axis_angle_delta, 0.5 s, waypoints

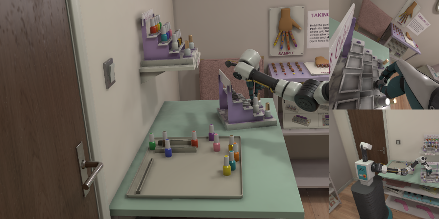R 436 -728 117, 2 -1 -100, -29 -96 0, 10, tips 15 34 124, 24 57 125, 6 59 125, -10 43 56, -22 41 51. Base. Camera 474 1148 691, 19 -93 -31, -98 -17 -8

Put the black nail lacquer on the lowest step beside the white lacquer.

position: 0.0 0.0 -0.1; gripper: 1.9; thumb: 0.0 -0.5 0.0; index: 0.0 0.5 0.1; middle: 0.0 0.5 0.0; ring: 0.0 0.0 0.0; little: 0.1 -0.1 0.1
